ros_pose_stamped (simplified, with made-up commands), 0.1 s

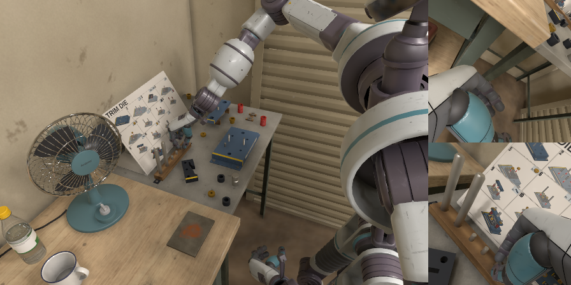R 683 -291 906, 4 1 -100, 97 22 4, 0, tips 22 45 153, 24 72 155, 9 54 92. L 221 25 778, -20 -90 -39, -87 -2 49, 40, tips 21 -27 153, 30 -88 155, 6 -88 154. Base. Camera 211 596 1695, 26 -74 -62, -95 -31 -4
right_pose: {position: {x: 0.6827, y: -0.2909, z: 0.9056}, orientation: {x: 0.623, y: 0.782, z: 0.015, w: 0.012}}
right_gripper: {position: 0.0000}
right_thumb: {thumb_x: 0.0216, thumb_y: 0.0450, thumb_z: 0.1528}
right_index: {index_x: 0.0243, index_y: 0.0718, index_z: 0.1546}
right_middle: {middle_x: 0.0089, middle_y: 0.0540, middle_z: 0.0920}
left_pose: {position: {x: 0.2205, y: 0.0251, z: 0.7777}, orientation: {x: 0.681, y: -0.483, z: 0.213, w: 0.508}}
left_gripper: {position: 0.0404}
left_thumb: {thumb_x: 0.0213, thumb_y: -0.0273, thumb_z: 0.1531}
left_index: {index_x: 0.0297, index_y: -0.0880, index_z: 0.1549}
left_middle: {middle_x: 0.0059, middle_y: -0.0881, middle_z: 0.1544}
base: {forward: 0.0000, left: 0.0000, turn_left: 0.000}

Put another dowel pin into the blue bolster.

right_pose: {position: {x: 0.6828, y: -0.2910, z: 0.9075}, orientation: {x: 0.623, y: 0.782, z: 0.016, w: 0.011}}
right_thumb: {thumb_x: 0.0224, thumb_y: 0.0527, thumb_z: 0.1503}
right_index: {index_x: 0.0251, index_y: 0.0648, index_z: 0.1522}
right_middle: {middle_x: 0.0089, middle_y: 0.0540, middle_z: 0.0886}
left_pose: {position: {x: 0.2206, y: 0.0250, z: 0.7778}, orientation: {x: 0.681, y: -0.483, z: 0.213, w: 0.508}}
left_thumb: {thumb_x: 0.0207, thumb_y: -0.0271, thumb_z: 0.1531}
base: {forward: 0.0002, left: 0.0000, turn_left: 0.000}
